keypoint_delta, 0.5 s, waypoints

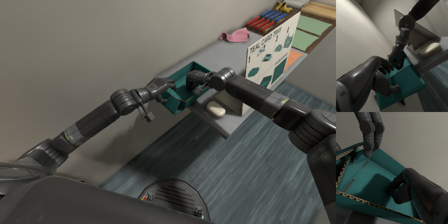R 102 521 503, -14 97 21, -57 -25 78, 0, tips 10 44 119, 21 49 125, 3 52 125, -13 51 122, -27 53 109. L -1 464 408, 41 83 38, -61 56 -56, 48, tips 16 -16 124, 21 -79 126, 4 -79 125, -13 -79 121, -27 -81 109. Base. Head 14 52. Camera 1337, -1 83 56, 100 2 0

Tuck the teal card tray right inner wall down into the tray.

R500508499500500497500501497t499499500i500500499m500500501r500501500l500500500 L516497514481505483478527481t500493500m500500500r500500500l500500500 B500500500
